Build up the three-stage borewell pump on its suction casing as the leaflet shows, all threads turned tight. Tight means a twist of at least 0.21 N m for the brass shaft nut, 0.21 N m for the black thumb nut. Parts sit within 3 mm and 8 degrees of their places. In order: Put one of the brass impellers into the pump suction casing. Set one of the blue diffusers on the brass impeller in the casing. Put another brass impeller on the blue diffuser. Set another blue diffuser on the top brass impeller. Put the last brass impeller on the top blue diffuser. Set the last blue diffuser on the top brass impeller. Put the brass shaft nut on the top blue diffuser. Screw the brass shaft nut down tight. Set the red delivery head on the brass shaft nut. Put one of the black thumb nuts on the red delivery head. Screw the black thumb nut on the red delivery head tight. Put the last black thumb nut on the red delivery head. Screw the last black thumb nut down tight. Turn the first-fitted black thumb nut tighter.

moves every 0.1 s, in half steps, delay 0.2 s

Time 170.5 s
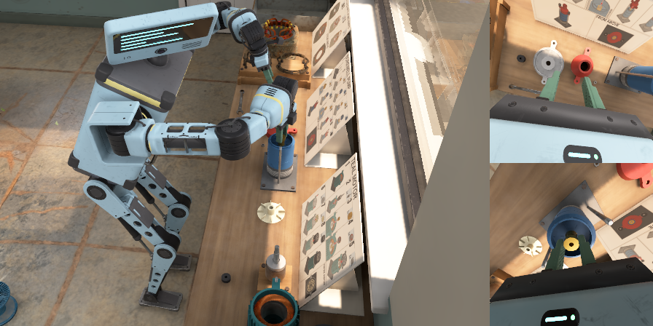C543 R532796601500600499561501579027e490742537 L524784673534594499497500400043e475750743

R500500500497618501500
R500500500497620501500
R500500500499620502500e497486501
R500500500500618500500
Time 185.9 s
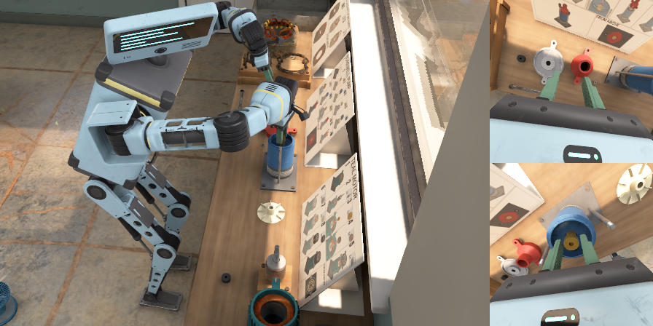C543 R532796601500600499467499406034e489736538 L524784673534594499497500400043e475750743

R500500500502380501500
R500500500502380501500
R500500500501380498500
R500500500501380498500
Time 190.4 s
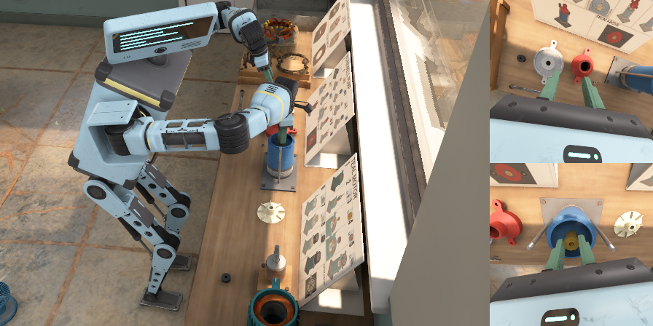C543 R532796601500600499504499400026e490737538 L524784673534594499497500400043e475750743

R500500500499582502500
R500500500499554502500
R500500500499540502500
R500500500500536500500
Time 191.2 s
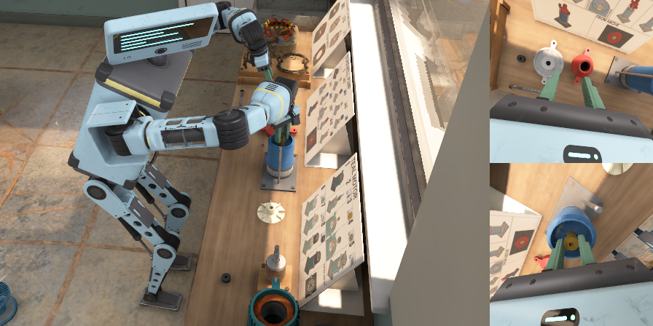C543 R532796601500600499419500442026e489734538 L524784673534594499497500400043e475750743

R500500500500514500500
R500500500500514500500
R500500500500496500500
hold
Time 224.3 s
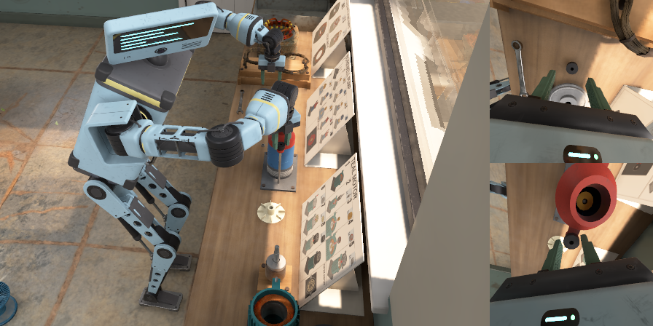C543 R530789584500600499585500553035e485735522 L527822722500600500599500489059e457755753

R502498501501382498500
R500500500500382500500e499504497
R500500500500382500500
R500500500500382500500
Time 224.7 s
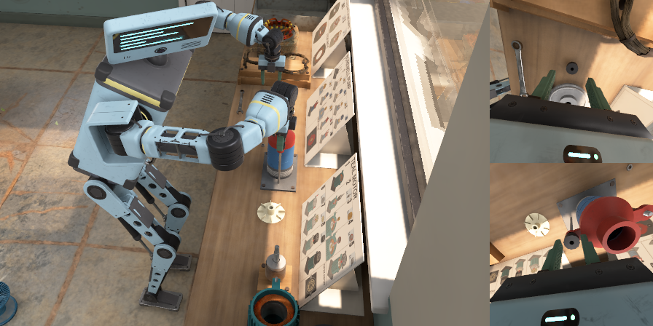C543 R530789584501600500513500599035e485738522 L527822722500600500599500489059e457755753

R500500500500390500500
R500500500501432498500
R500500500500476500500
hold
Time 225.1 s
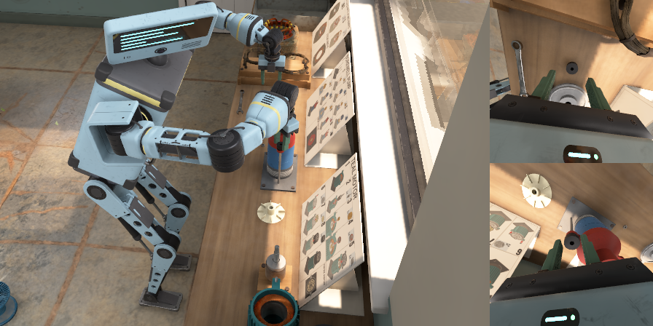C543 R530789584500600499437500577035e486739522 L527822722500600500599500489059e457755753

hold
R500500500500550500465 L501520498500500500493
R500500500500598500500e498488499 L503538497500502500500
R503500499498616499500 L503548497
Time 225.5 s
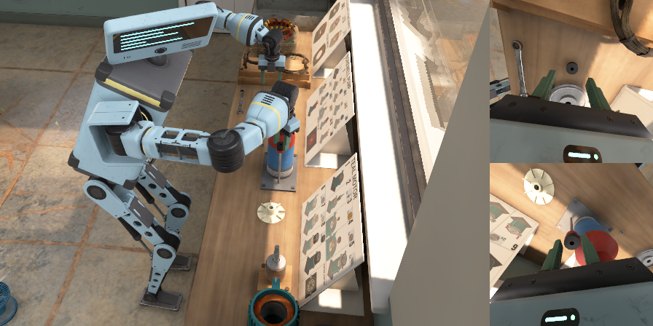C543 R530789584500600499437500577034e486740522 L527822722500600500599500489059e457755753

R503500499500618500500 L503548499
R503500499500620500500 L500544500
R501500498499620502500e497484501 L500538500
R501500498499618502500 L500522500
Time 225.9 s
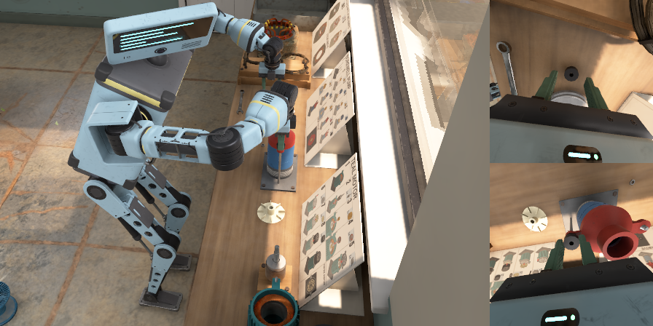C543 R530789584500600500517500599029e485738522 L527832722500600500599500488052e459758752

R501502498497618501500
R501500498497620501500 L501500498
R501500498499618502500
R501500498499618502500e498484504
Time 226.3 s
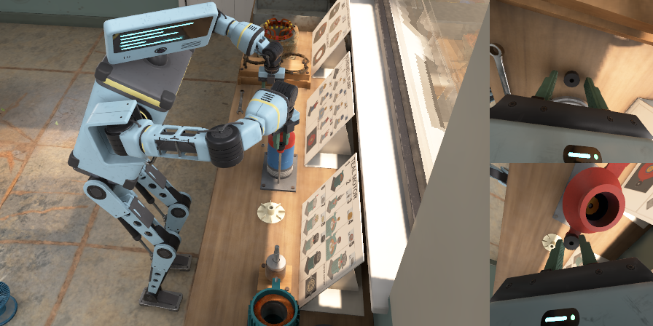C543 R530789585501600500587500549029e485735522 L527836722500600500599500489052e459759752

R501502498499618502500
R499502497499618502500
R499502497499618502500
R499502497499618502500e497482503 L500500500
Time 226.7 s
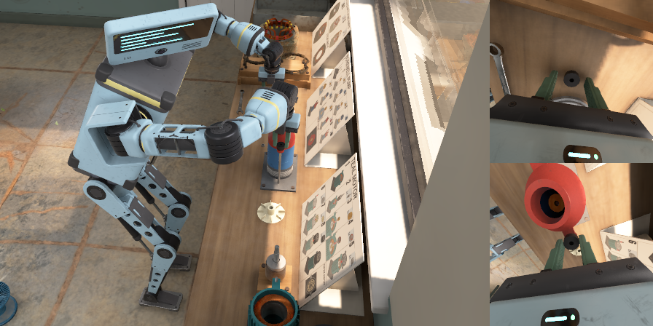C543 R530789585501600500593499464029e485733522 L527836722500600500599500488052e459760752

R499502497499618502500
R499502497501620503500
R499502497501620503500
R499502497501618503500e497480507
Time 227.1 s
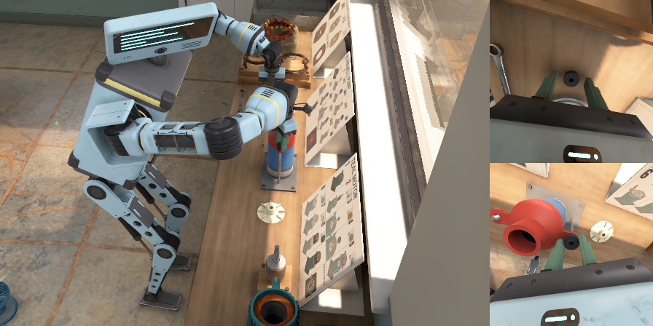C543 R530789584501600499531499405029e484729523 L527836722500600500599500489052e459759752

R498502499499618502500
R498502499499618502500
R498502499499618502500
R498502499499618502500
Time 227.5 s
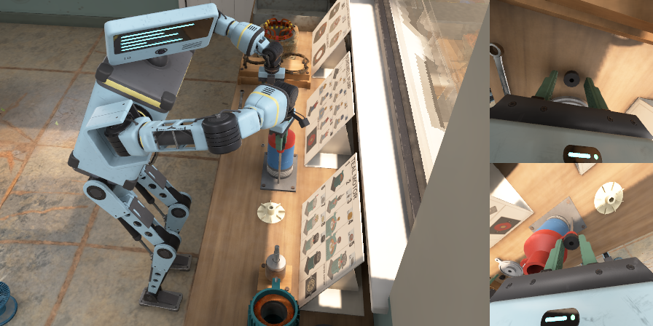C543 R530789584501600500446500416029e483726524 L527836722500600500599500488052e459760752

R498502499499618502500e495476511
R498502499499618502500
R498502499498610504500
R500502500498568504500
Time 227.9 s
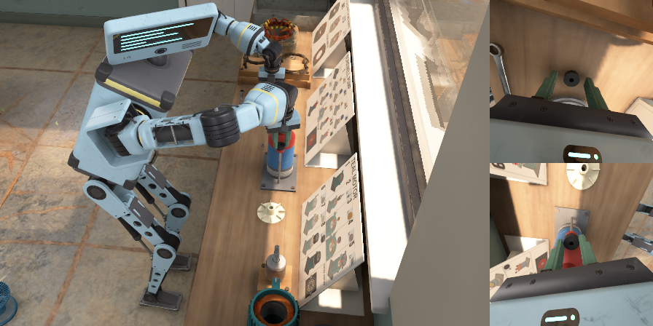C543 R530789584501600500401501488029e482721525 L527836722500600500599500489052e459759752

R500502500499526502500
hold
hold
R500500500502498501531 L500500500502500501460
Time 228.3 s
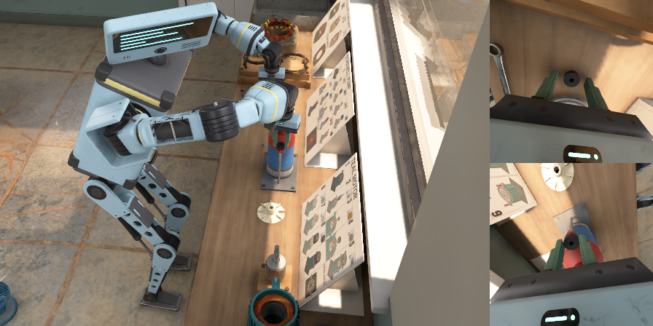C543 R530789584500600499405501530029e482718527 L527836722500600500599500488052e459759752

L500500500502500501460
R500496500 L501500498500500500460
L500500500500500500471
R500494500
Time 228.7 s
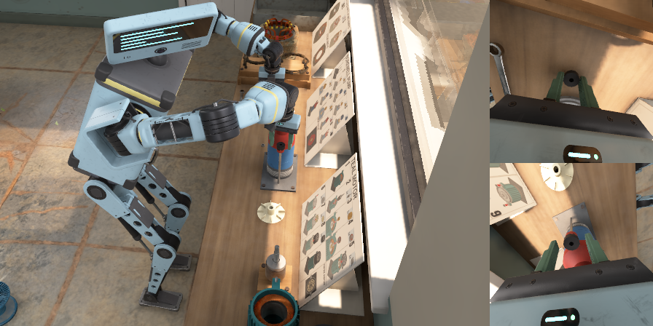C543 R530789584500600500405500530058e482719527 L527836722499600501599501488029e460759752

R501490498500498500500
R498472495498492499500
R492458488496480500500 L500496500
R479470472491452501500 L500480500498504499500
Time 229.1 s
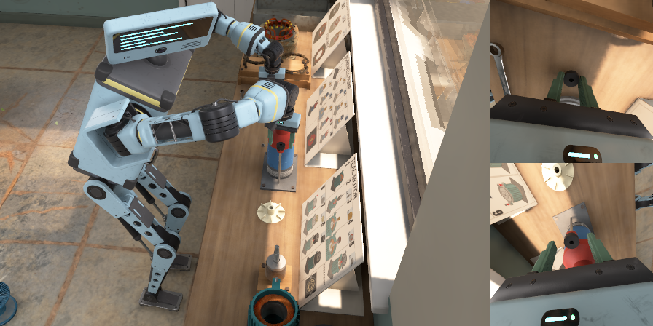C543 R530787584500600499404500528060e481718527 L527836722499600501599501488028e460759752

R466492456487426499500 L500460496498508499500
R461502447486412498500 L501440472500512500500
R461502447484410496500e472490452 L500428446502514501500
R463504448486410492500e466492445 L502430425500516500500
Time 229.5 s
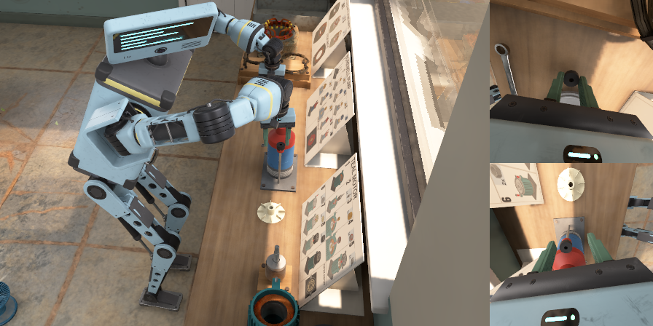C543 R524782577502600492401501487060e478715522 L527830721500600500599500484028e459758752

R465504449487410490500e462498439 L503442413500518500500
R466502452489410489500e456504433 L502446404500518500500
R465500453490412487500e448506427 L503446402499518502500
R464502455493412484500e439516421 L502446404499516502500
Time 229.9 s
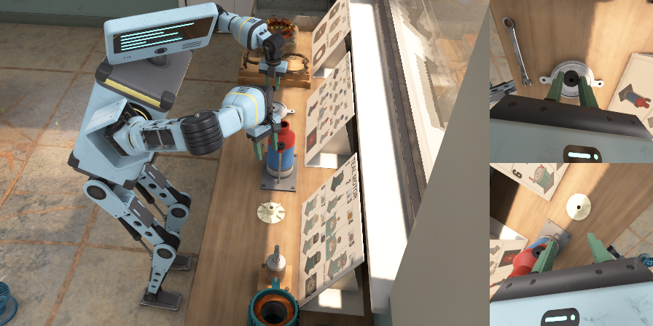C543 R517783566515598487431501428060e471714510 L527816704500600501596500472028e463757750

R465502458495414485500e434526419 L502448406500516500500e557488461
R472500467496432488500e441526433 L502448404500516500500
R481500477499452491500e454522453 L501448403500518500500
R489502489500474496500 L502450404500518500500
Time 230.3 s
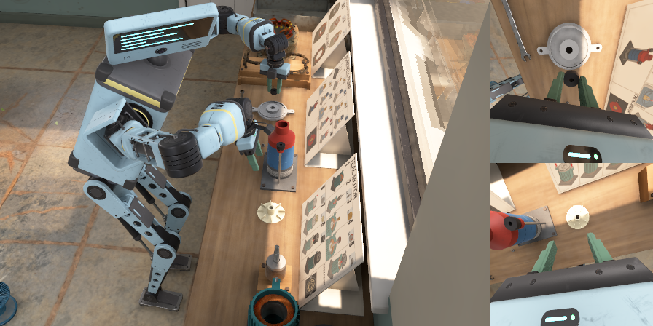C543 R509783556531595497488501401060e458717493 L528804684500600501592500460028e475755743

L502452404499516502500
L503454402499516502500
L502456399498518499500
L501462397498518499500
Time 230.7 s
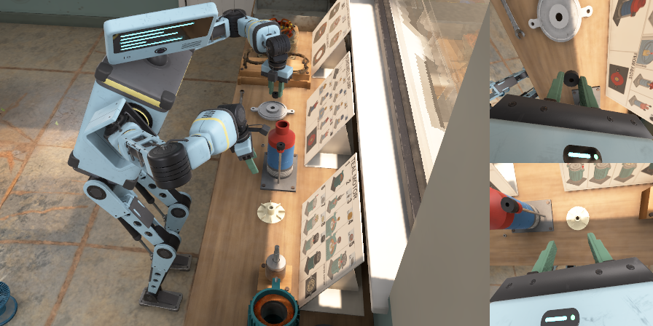C543 R507784554534594502505500400060e452720487 L528794663499600501586501449028e489752730

L501466397500516500500e544462419
L502474395500516500500e539456414
L502482393498518499500e535468408
L502496393500518500500
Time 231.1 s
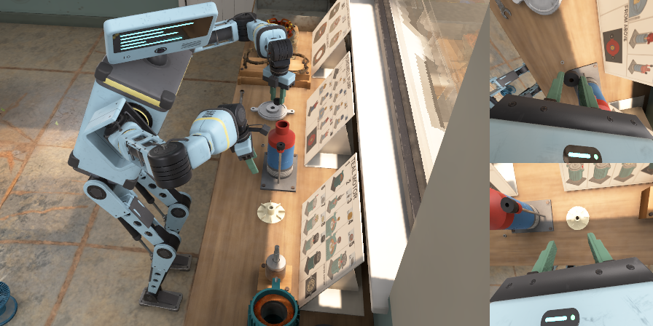C543 R507784554534594502504500400060e452720487 L529786641500600501579501438028e500747713

L503498402500516500500
L501512429498512499500
L501520461498508499500
L501516487
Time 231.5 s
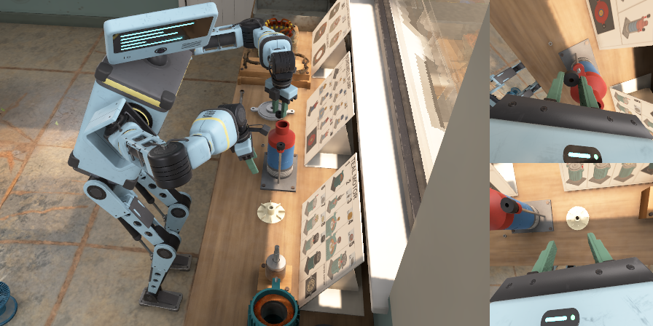C543 R507784554534594502504500400060e452720487 L529785619499600501570501429028e507743693

L501506498500502500500
hold
hold
L506498507
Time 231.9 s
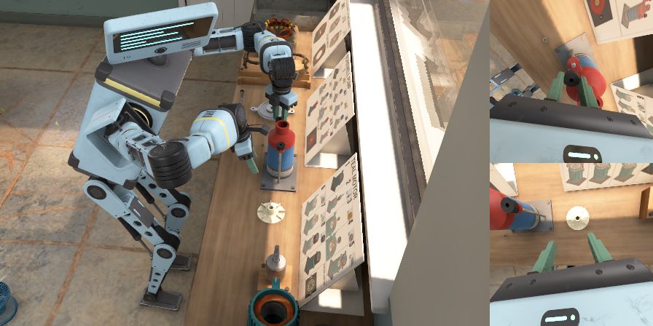C543 R507784554534594502504500400060e452720487 L529787616500600501568501427028e507744688

L514498514498500499500
L517500518
L514504514
L508508507
L502510501
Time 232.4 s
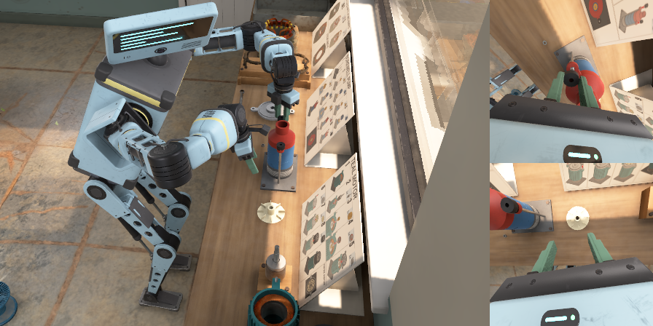C543 R507784554534594502504500400060e452720487 L531787618500600500568500427028e507745690

L500512500
L500512500500504500500
L500508500499528502500
L500502500499556502500
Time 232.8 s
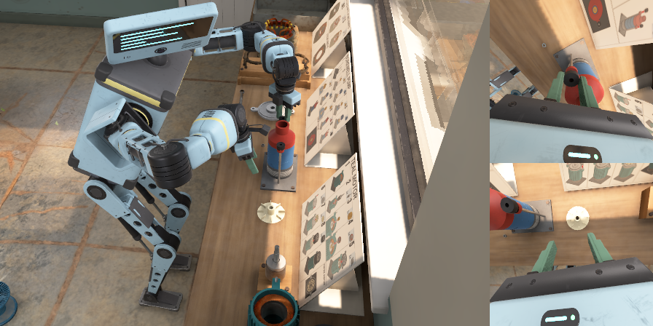C543 R507784554534594502504500400060e452720487 L532789619500600500568500427028e507746691

L500502500500582500500
L500502500500598500500
L500502500500604500500
L499502502500606500500
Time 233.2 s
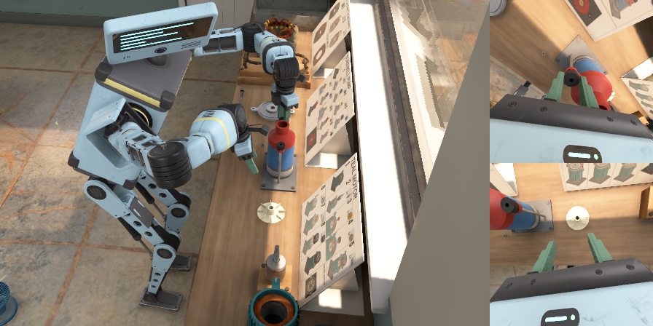C543 R507784554534594502504500400060e452720487 L532790619500600500536500407028e507746691

L499502502500608500500
L499502502500608500500
R500500500 L499502502500608500500
L499502502500606500500
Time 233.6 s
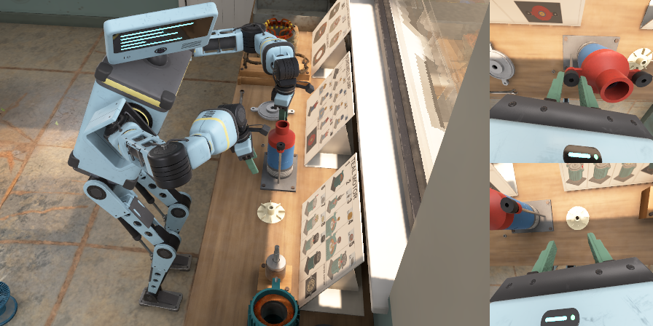C543 R507784554534594502504500400060e452720487 L532790619500600500459500409028e507747691

L499502502500606500500
L499502502500608500500
L499502502500608500500
L499502502500606500500
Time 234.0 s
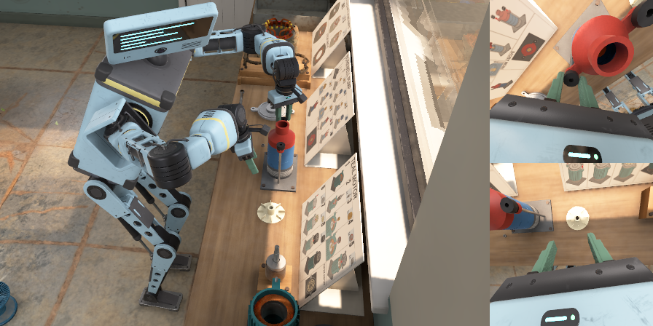C543 R507784554534594502504500400060e452720487 L532790619500600500406500466028e507748691

L499502502500606500500
L499502502500608500500
L499502502499608502500
L499502502499606502500e500496500
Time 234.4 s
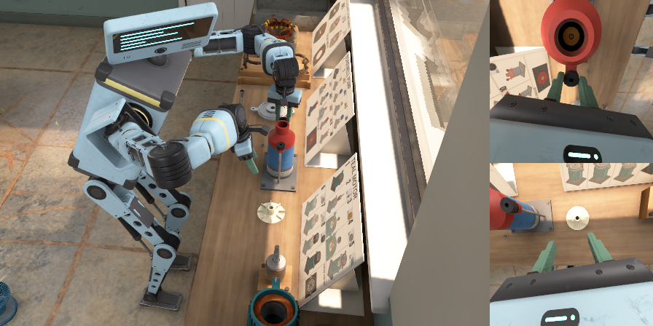C543 R507784554534594502504500400060e452720487 L532790619500600500410500543028e507748691

L499502502500606500500
L499502502500608500500
L499502502500608500500
L500502500500606500500
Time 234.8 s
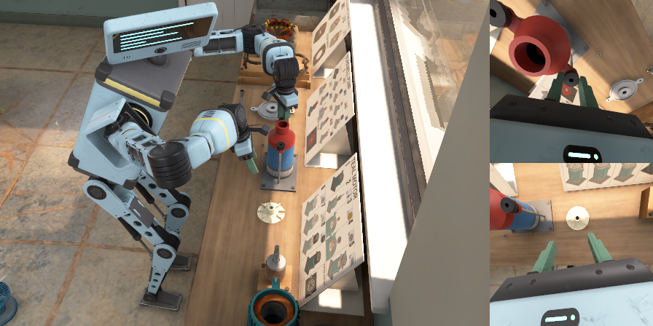C543 R507784554534594502504500400060e452720487 L532790619500600500468500595028e507748691

L500502500500606500500
L500502500500606500500
L500502500500606500500
L500502500500600500500
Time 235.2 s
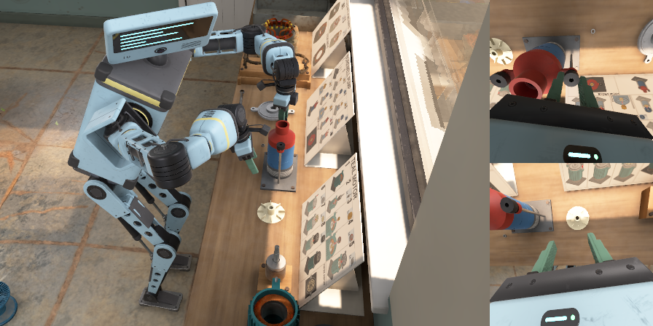C543 R507784554534594502504500400060e452720487 L532790619500600500546500589028e507748691

L500500500500564500500
hold
hold
hold
